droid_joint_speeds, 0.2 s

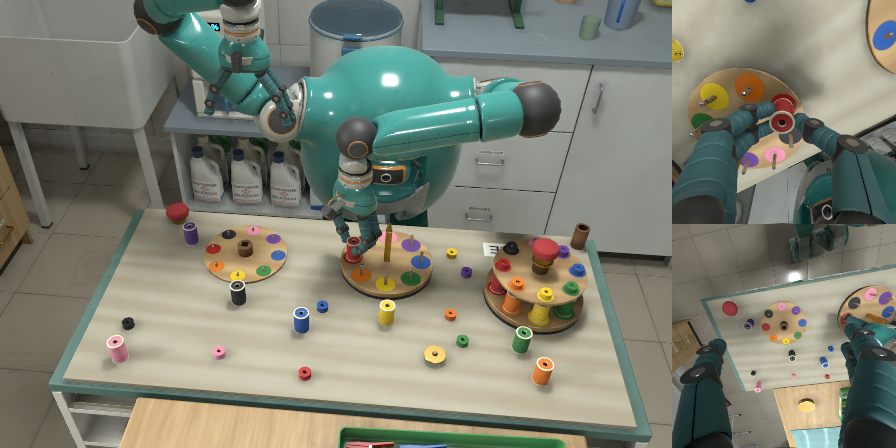R joints 46 138 27 105 -30 110 148, 290 -280 293, 0 0 -100, 23 97 0, 126, tips 0 -75 146, 12 74 147, -12 74 147. L joints 147 32 -90 96 -61 80 -46, 396 -91 71, 0 0 -100, -72 -69 0, 18, tips 0 18 144, 12 -18 146, -12 -17 146. Torso joints 358. Base. Camera 1326 -158 920, -76 3 -65, 3 100 1

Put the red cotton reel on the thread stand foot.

[0.00, 0.00, 0.00, 0.00, 0.00, 0.00, 0.00, 0.00, 0.000, 0.000, 0.000, 0.000, 0.000, 0.000, 0.000, 0.000, 0.000, -0.01, -0.01, -0.01, 0.00, -0.02, -0.01, 0.00, 0.98, 0.000, -0.014, -0.003, 0.000, 0.011, -0.003, 0.000, 0.014, -0.005, 0.000, 0.000, 0.000, 0.00]
